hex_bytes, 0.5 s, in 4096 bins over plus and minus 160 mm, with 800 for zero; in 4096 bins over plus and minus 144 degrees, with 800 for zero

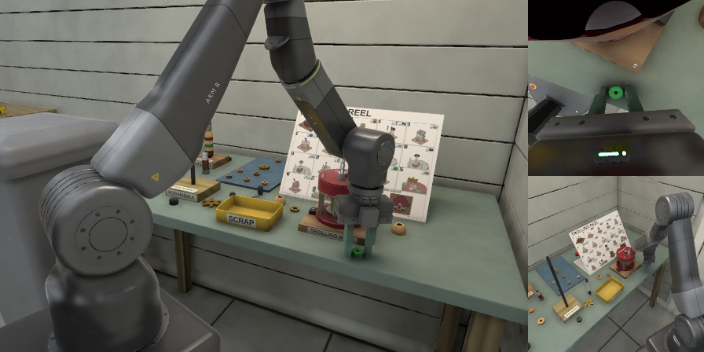R 208 403 680, 0 100 0, 100 0 7, 33. Base. Camera 417, 1 33 94, 100 -2 0

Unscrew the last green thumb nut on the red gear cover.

7FB7FC6047FA8018D8B40800800800
